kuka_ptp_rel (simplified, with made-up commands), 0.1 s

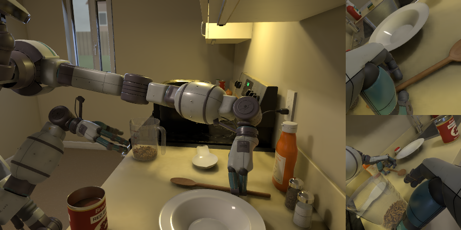R joints 33 6 -62 138 -59 -98 121, 502 79 76, 82 42 -39, 46 -89 0, 119, tips 21 -14 152, 30 130 154, 6 130 154. L joints 106 -1 -78 26 111 -75 -77, 918 -101 -6, 0 0 -100, 12 99 0, 16, tips 24 -33 133, 26 -83 135, 8 -54 93. Torso joints 446. Camera 820 -718 393, -14 96 -26, 99 15 0

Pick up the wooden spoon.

L: PTP_REL {A1 0.00, A2 0.03, A3 0.00, A4 0.08, A5 -0.01, A6 0.02, A7 0.04}
L: GRIP(16.5)
L: SET_index({index_x 0.1, index_y -0.9, index_z -0.4})
